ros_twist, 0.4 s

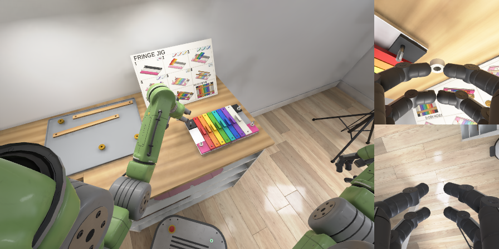R 423 -485 118, 0 0 -100, 91 42 -1, 18, tips 18 -17 147, 18 17 146, -18 17 146, -18 -17 146. L 569 167 82, 48 -8 -88, 19 98 1, 13, tips 18 15 131, 18 -14 131, -18 -8 129, -18 8 129. Base. Camera 104 16 665, 58 14 -81, 24 -97 0

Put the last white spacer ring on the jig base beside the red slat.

right_twist: {linear: {x: 0.000, y: -0.001, z: -0.001}, angular: {x: 0.00, y: 0.00, z: 0.00}}
right_gripper: {position: 0.018}
right_thumb: {thumb_x: 0.000, thumb_y: 0.000, thumb_z: 0.000}
right_index: {index_x: 0.000, index_y: 0.000, index_z: 0.000}
right_middle: {middle_x: 0.000, middle_y: 0.000, middle_z: 0.000}
right_ring: {ring_x: 0.000, ring_y: 0.000, ring_z: 0.000}
left_twist: {linear: {x: 0.018, y: -0.138, z: 0.003}, angular: {x: 0.00, y: 0.00, z: -0.43}}
left_gripper: {position: 0.000}
left_thumb: {thumb_x: 0.000, thumb_y: 0.000, thumb_z: 0.000}
left_index: {index_x: 0.000, index_y: 0.000, index_z: 0.000}
left_middle: {middle_x: 0.000, middle_y: 0.000, middle_z: 0.000}
left_ring: {ring_x: 0.000, ring_y: 0.000, ring_z: 0.000}
cmd_vel: {linear: {x: 0.000, y: 0.000}, angular: {z: 0.000}}
